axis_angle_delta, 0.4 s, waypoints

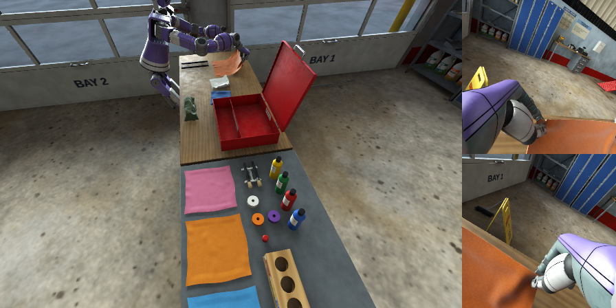R 667 -188 969, -8 10 -99, 100 0 -8, 0, tips 14 41 125, 17 51 126, 6 45 63, -11 43 56. L 667 89 968, -5 -84 -53, -100 0 8, 0, tips 15 -41 123, 18 -54 124, 6 -45 63, -10 -43 55. Base. Camera 262 -1851 1734, 10 64 -76, 98 -18 -2

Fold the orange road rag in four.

right position: 1.8 0.0 -1.0; rotation: 0.08 -0.98 -0.19 1.7; gripper: 0.0; thumb: 0.3 2.3 -0.9; index: 0.3 -2.2 -1.0; middle: 0.0 0.0 0.0; ring: 0.0 0.0 0.0
left position: 1.8 0.0 -1.0; rotation: 0.30 -0.94 0.14 1.4; gripper: 0.0; thumb: 0.2 -1.5 -0.6; index: 0.2 1.5 -0.7; middle: 0.0 0.0 0.0; ring: 0.0 0.1 0.1
base: 0.0 0.0 0.0
